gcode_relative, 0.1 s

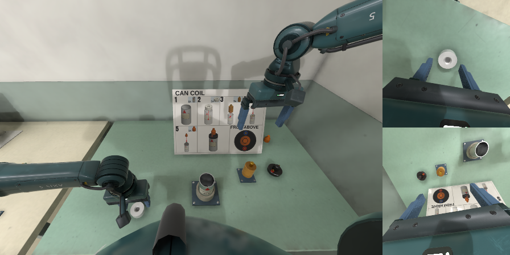R 403 -244 1080, 0 0 -100, 0 100 0, 110. L 309 156 837, 0 0 -100, 0 100 0, 64. Base. Camera 113 -9 1343, 74 -8 -66, -10 -99 0

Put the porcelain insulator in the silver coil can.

T2 G91 G1 X-0.2 Y0.5 Z-4.7 A0.0 B0.4 C0.0 S61.3
